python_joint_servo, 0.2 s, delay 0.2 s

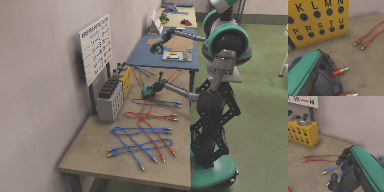R joints -10 50 16 109 77 -63 11, 433 -331 180, -1 50 -87, 100 3 0, 13, tips 17 27 107, 17 66 108, 6 43 74, -10 40 66, -22 39 60. L joints 7 16 -34 95 18 -43 41, 445 -4 -3, -1 -50 -86, -100 4 -1, 4, tips 18 -32 106, 18 -59 108, 6 -43 74, -10 -40 66, -22 -39 60. Torso joints 390. Base. Camera 250 1328 818, 15 -84 -53, -99 -17 0
right.servo_j([-0.180, 0.877, 0.279, 1.911, 1.344, -1.100, 0.189])
right.gripper.move(0.013)
right.move_thumb(0.017, 0.027, 0.107)
right.move_index(0.017, 0.066, 0.108)
right.move_middle(0.006, 0.043, 0.074)
right.move_ring(-0.010, 0.040, 0.066)
right.move_little(-0.022, 0.039, 0.060)
left.servo_j([0.114, 0.284, -0.595, 1.651, 0.322, -0.759, 0.719])
left.gripper.move(0.004)
left.move_thumb(0.018, -0.032, 0.106)
left.move_index(0.018, -0.059, 0.108)
left.move_middle(0.006, -0.043, 0.074)
left.move_ring(-0.010, -0.040, 0.066)
left.move_little(-0.022, -0.039, 0.060)
torso.move(0.390)
base.move(0.000, 0.000, 0.000)

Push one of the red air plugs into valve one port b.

right.servo_j([-0.179, 0.877, 0.279, 1.910, 1.344, -1.100, 0.189])
right.move_thumb(0.017, 0.027, 0.106)
right.move_middle(0.006, 0.043, 0.075)
right.move_ring(-0.010, 0.041, 0.066)
left.servo_j([0.115, 0.283, -0.596, 1.647, 0.323, -0.755, 0.717])
left.gripper.move(0.000)
left.move_thumb(0.019, -0.045, 0.100)
left.move_index(0.021, -0.046, 0.101)
left.move_middle(0.006, -0.043, 0.072)
left.move_ring(-0.010, -0.040, 0.064)
left.move_little(-0.021, -0.039, 0.058)
